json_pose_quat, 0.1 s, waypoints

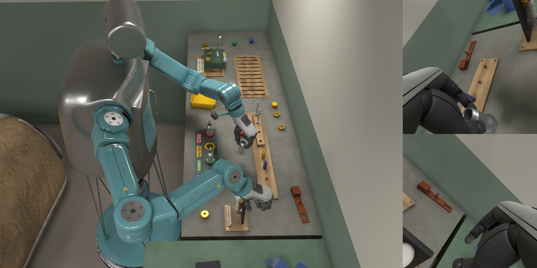R 509 -360 167, -1 0 -100, 100 0 -1, 17, tips 15 25 124, 15 69 126, 6 44 74. L 498 -35 117, -8 5 -100, -80 59 9, 8, tips 15 -30 124, 15 -61 125, 7 -45 63. Base. Camera 339 -998 1139, 0 71 -71, 100 -1 -1
{"right": {"position": [0.509, -0.360, 0.167], "rotation": [0.003, -0.707, -0.708, 0.001], "gripper": 0.017, "thumb": [0.015, 0.025, 0.124], "index": [0.015, 0.069, 0.126], "middle": [0.006, 0.044, 0.074]}, "left": {"position": [0.498, -0.035, 0.117], "rotation": [0.023, 0.452, -0.891, -0.038], "gripper": 0.008, "thumb": [0.015, -0.030, 0.124], "index": [0.015, -0.061, 0.125], "middle": [0.007, -0.045, 0.063]}, "base": [0.000, 0.000, 0.000]}

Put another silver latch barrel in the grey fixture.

{"right": {"rotation": [0.002, -0.702, -0.712, 0.000], "gripper": 0.018}, "left": {"position": [0.427, -0.080, 0.124], "rotation": [0.041, 0.353, -0.933, -0.049], "gripper": 0.000, "thumb": [0.016, -0.044, 0.120], "index": [0.018, -0.046, 0.120]}, "base": [0.000, 0.001, 0.000]}
